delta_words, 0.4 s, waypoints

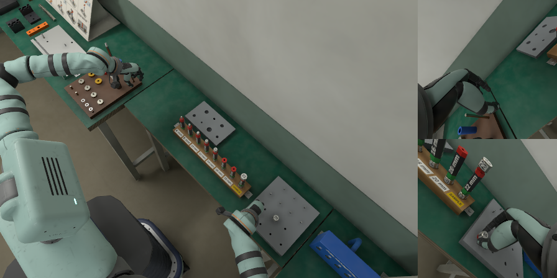R 145 998 222, 0 100 1, 73 -1 69, 5, tips 13 26 104, 13 50 105, 6 37 57. L -285 884 700, 0 100 0, -73 0 -68, 17, tips 13 -19 104, 13 -60 106, 5 -37 62. Base. Camera 1836, 0 89 45, 100 0 0

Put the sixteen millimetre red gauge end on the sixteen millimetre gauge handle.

R left 7 up 53 away 12 close 5t501511497i501491497m500500497 L right 0 tipaway 0 open 1t500500500i500501500m500500500 B500500500
